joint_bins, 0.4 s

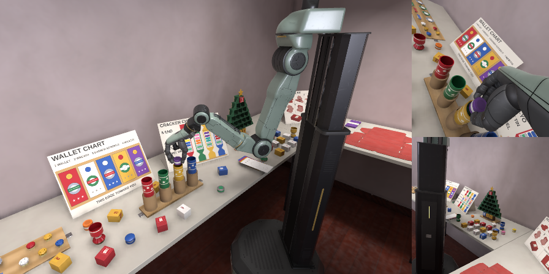R joints -14 9 121 -18 -97 23, 583 81 200, 0 0 -100, 96 -27 0, 30, tips 19 29 149, 32 77 151, 8 79 150, -14 52 67. Torso joints 699. Base. Camera 420 973 727, 2 -91 -42, -100 -1 -2

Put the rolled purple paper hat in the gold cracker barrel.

128 127 126 128 131 129 33 128 128 128 128 128 128 128 128 128 128 128 128 128 128 128 128
